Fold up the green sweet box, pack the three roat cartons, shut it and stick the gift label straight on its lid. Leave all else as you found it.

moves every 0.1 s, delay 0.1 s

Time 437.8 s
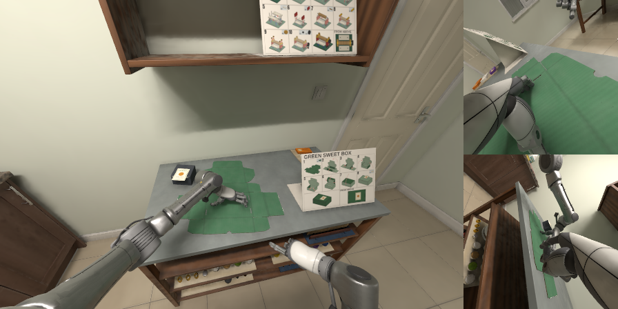C536 R552661317502585553417472548000t527586601i531619631m505543571r489541563e638606227 L495678377500600501400500497104t506540614i525357611m507358612r488357608e429618304

R474502503493516506500
R474501503493516506500
R474501503493516506500 Lm501503503
R474501503494516506500
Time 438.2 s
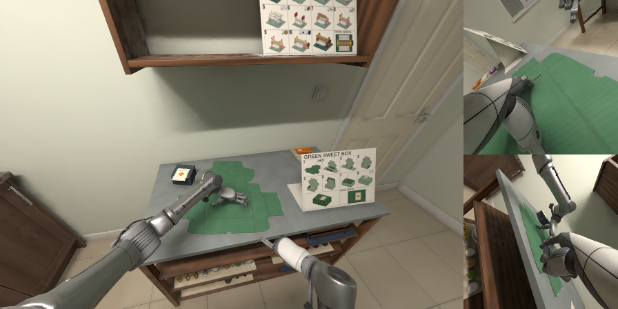C536 R542662318505590543433471569000t527586601i531619631m505543571r489541563e626621229 L496678377500600501400500497104t506540614i525357611m507358612r488357608e429618304

R473502503494516506500
R473503502493516506500 Lm500503504
R472504502493516506500e455531504
R472506503493516506500
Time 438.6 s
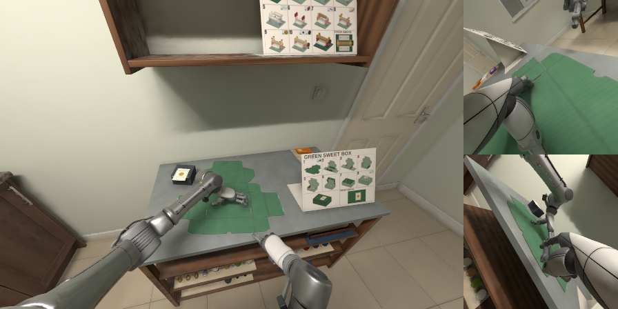C536 R532663318506594534451473583000t527586601i531619631m505543571r489541563e609635229 L496677377500600501400500497104t506540614i525357611m507357612r488357608e429618304

R472507503493515506500
R472506503494515506500 Lm501503503
R472507503494516506500 Lt500495505
R472507503493516506500
